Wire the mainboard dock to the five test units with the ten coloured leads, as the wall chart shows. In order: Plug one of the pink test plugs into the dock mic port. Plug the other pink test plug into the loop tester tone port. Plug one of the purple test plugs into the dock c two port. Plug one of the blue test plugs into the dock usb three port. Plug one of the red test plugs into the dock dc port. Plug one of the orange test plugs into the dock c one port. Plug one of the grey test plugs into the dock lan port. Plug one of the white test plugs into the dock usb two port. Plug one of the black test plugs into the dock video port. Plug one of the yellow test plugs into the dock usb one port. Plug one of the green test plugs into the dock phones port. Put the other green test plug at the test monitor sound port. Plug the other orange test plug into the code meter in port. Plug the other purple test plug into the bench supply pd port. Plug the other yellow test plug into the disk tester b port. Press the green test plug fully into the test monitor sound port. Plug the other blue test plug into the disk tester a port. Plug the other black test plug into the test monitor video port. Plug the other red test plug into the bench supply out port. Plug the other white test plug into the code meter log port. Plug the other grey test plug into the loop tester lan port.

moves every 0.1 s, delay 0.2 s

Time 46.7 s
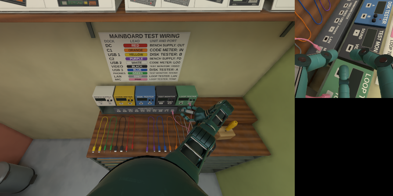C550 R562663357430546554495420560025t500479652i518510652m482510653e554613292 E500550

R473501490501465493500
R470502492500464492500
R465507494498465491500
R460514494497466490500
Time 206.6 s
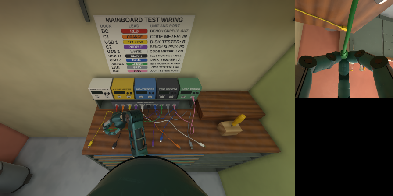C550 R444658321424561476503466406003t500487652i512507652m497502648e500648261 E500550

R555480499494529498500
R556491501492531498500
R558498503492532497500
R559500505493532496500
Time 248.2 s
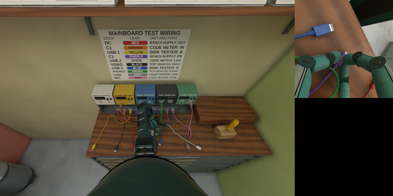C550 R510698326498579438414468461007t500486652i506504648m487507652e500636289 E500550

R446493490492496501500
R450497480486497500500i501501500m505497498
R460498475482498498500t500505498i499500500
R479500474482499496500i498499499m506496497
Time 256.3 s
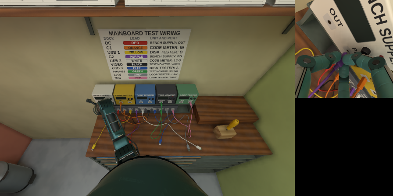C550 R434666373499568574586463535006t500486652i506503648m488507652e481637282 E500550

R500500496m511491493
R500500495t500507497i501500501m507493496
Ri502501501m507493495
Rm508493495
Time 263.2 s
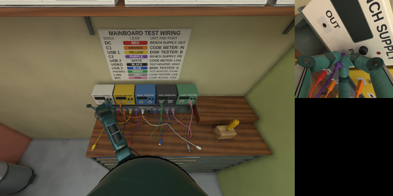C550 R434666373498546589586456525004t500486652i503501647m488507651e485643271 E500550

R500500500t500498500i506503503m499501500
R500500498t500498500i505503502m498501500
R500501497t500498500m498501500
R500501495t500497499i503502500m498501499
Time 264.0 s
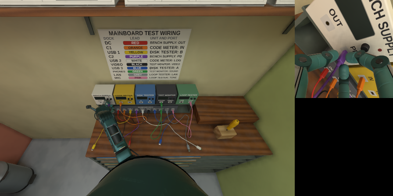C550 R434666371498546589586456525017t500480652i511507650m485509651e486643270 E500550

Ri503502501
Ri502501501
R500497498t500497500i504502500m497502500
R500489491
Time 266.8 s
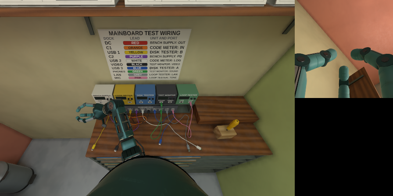C550 R406643337401508486497407463028t500477652i519511652m480511652e488639280 E500550

R499491484522472498500
R499491484521472499500
R500493485521472499500
R500494487521472499500
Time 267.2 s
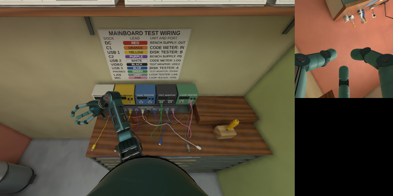C550 R406639329416522451517425436028t500477652i519511652m480511652e484634288 E500550

R502498488521472499500
R505506486520472499500
R508514485519472499500
R510520486518473499500
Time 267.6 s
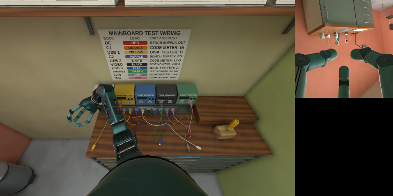C550 R407638323440541431544445429028t500477652i519511652m480511652e478628294 E500550

R511522488515475499500
R510523489510480498500
R507519491506486498500
hold
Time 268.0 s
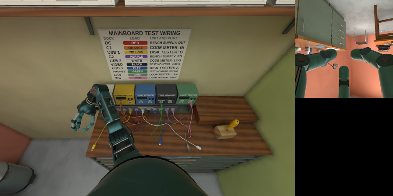C550 R412646318464557426566459437028t500477652i519511652m480511652e475626295 E500550

R501503499501498500500
hold
hold
R500501500
R500504500e500505500
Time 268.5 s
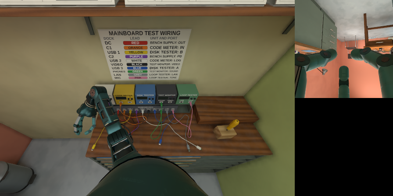C550 R414651315475561425573461444028t500477652i519511652m480511652e474626294 E500550

R500511500e500511500
R500517500e500518500
R500522500e500521500
R500527500e500523499
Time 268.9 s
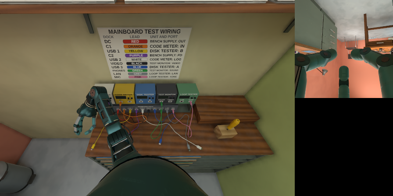C550 R414651315475561425573461443028t500477652i519511652m480511652e474625294 E500550

R500526500e500523499
R500524500e500523499
R500522500e500522500
R500521500e500521500
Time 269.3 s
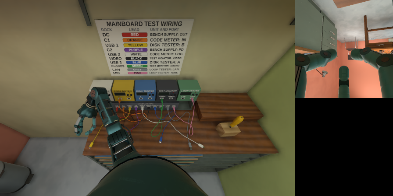C550 R414653315475561425573461444028t500477652i519511652m480511652e474625293 E500550

R500521500e500521500
R500521500e500522500
R500521500e500523500
R501522500e500523500
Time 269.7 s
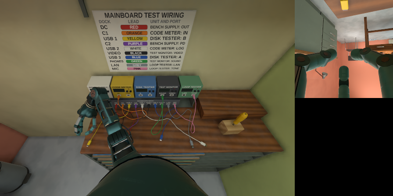C550 R414653315475561425573461443028t500477652i519511652m480511652e474625293 E500550

R500522500e500522500
R500522500e500522500
R500522500e500522500
R500521500e500522500
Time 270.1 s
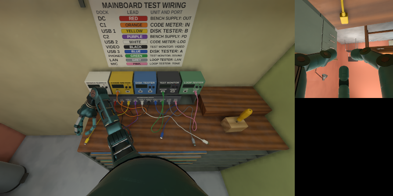C550 R414653315475561425573461443028t500477652i519511652m480511652e474625293 E500550

R500519500e500522500
R500515500e499520501
R500508500e499513501
hold
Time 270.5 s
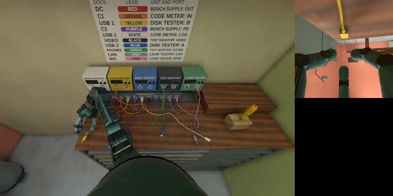C550 R414652315475561425573461443028t500477652i519511652m480511652e474625294 E500550

hold
hold
hold
R499505495500500499500
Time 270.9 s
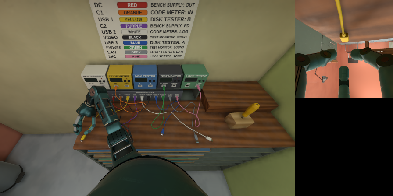C550 R414650315475561425573461443028t500477652i519511652m480511652e474626294 E500550

R498509491
R498513492
R498515496
R499516498
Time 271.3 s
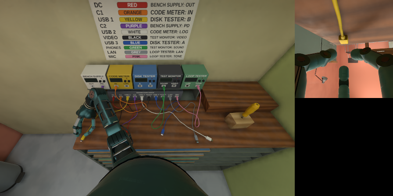C550 R413653313475561425572460444028t500477652i519511652m480511652e474627292 E500550

R500515499
R501510500
hold
hold
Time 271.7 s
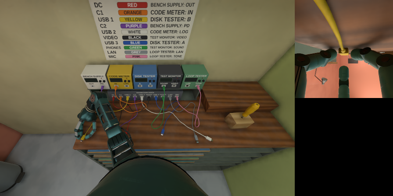C550 R413659312475561425572460444028t500478652i519511652m480511652e474628291 E500550

hold
R501505500t500504500i496498500m504497500
R501508500i492495500m508495500
R501508500t500503501m504498500
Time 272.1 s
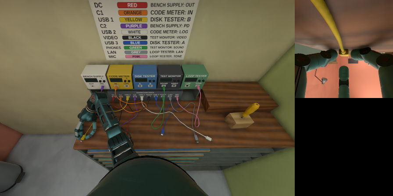C550 R413659313475561425573461443027t500479652i519511652m480511652e474629291 E500550

Rt500497501i502501501m504497500
Rt500499500i499499499m502499499
Rt500502499i496497497m505497497
hold
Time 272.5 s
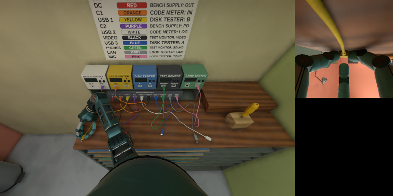C550 R412659313475561425573461443016t500483651i514508652m486508652e474628291 E500550

hold
R501504499
R501498499e500493498
R501489499e500484499
R500479500e500477500
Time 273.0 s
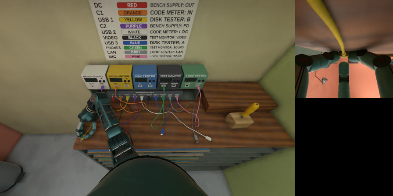C550 R412659313475561425572461443012t500484651i514508651m491505650e474629291 E500550

R500472500t500501499i498499499m499501501e499476501
R500472500e499476501
R500475500e499477500
R500478500e500478500
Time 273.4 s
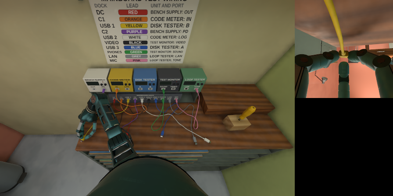C550 R413661312475561425572460444013t500483652i514508651m491505650e474628290 E500550

R500479500e500478500
R500480500e500478500
R501484500e500478500
R501491500e500486499
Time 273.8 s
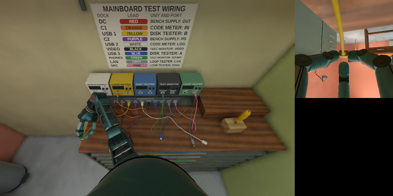C550 R413659312475562425572460443014t500482651i514508651m490506650e474629290 E500550

hold
R500501500
hold
hold
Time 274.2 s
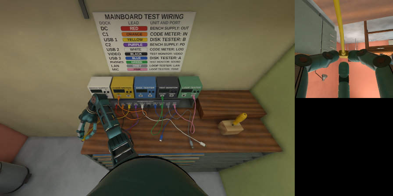C550 R413662313475562425572460443014t500482651i514508651m490506650e474629290 E500550

R502497502500506499500
R505494505501513499500t500503499i497497499m501500499
R513488508501521498500t500504499i497497499m501499499
R521481511501527498500i496497498
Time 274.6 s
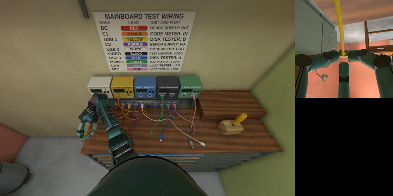C550 R413661313475562425572460443014t500482651i514508651m490506650e475629290 E500550

R533471512501530498500i496496498
R543465512501531499500t500504498i495496497m502499499
R548465510501533499500t500505498i494495497m504498499
R548470508500534499500t500507497i492494496m505497498
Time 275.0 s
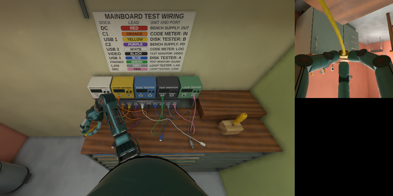C550 R421654318451564441545460420013t500483651i514508652m491505650e484636284 E500550

R548480504499534499500t500507497i491493495m505497497
R549490501498533499500t500508496i490493494m504497497
R550497500498533499500t500509496i490492494
R551500502499534499500t500510496i489492494m503499499
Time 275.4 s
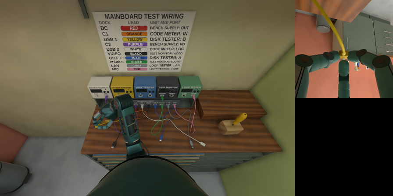C550 R439642322430565471502461408008t500483651i514508651m495503648e494642276 E500550

R552501505499534498500i489492494
R553502509499534498500i489492494
R552502516499534498500i489492494
R550502523499534498500i489492494
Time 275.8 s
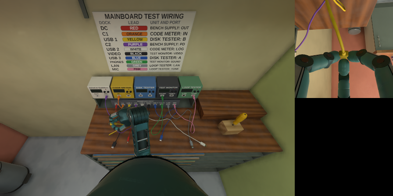C550 R460641324425565506459460418005t500484651i513508651m498501646e501647265 E500550

R547503531499534499500i489492494
R543504539499535500500i489492494
R538506546499535500500i489492494
R534506550500535499500i489492494
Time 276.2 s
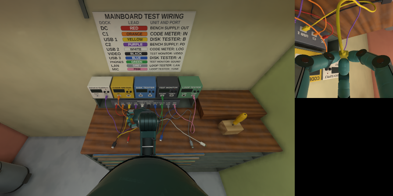C550 R481641334436566539425459448005t500484651i514508652m499501646e504648261 E500550

R529506553502534499500i489492494
R526504553503534498500i489492494
R524504543504533498500i489492494
R522504532504530498500i489492494
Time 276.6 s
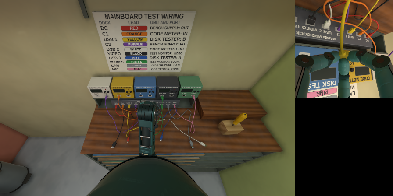C550 R496643354462566565410459489005t500484651i514508652m499501646e503646269 E500550

R516504521503525498500i489492494
R510503514502518498500i489492494
R504501507501510499500t500507496i491493495m498501501
R501501503501504499500t500504498i495495497m494503503
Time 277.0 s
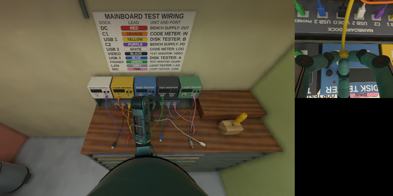C550 R506645368494563578412460525005t500484651i514508652m499501646e500643276 E500550

Rt500503499i497496498m493504504
Ri497496498
Ri497496498
R500500500499500500500i497496498
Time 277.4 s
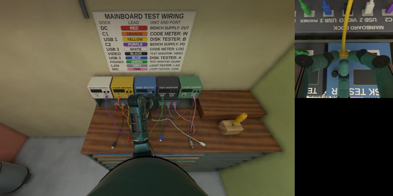C550 R507645370502561579414461532008t500483651i514508652m496502647e499642278 E500550

R500501504495500501500i497496498
R500502507492500501500i497496498
R500502507i497496498
R500501505497500500500t500504498i497496498
